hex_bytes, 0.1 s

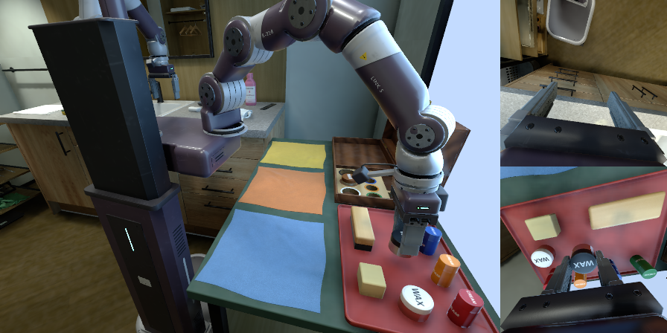R 292 350 353, 9 100 -3, 27 0 96, 45. L -368 175 1050, -1 100 0, -96 -1 27, 94. Base. Camera 431, -2 45 89, 100 4 0

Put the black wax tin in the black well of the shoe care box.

8389137F18077FA7F391B7FB801802800800800004800800800
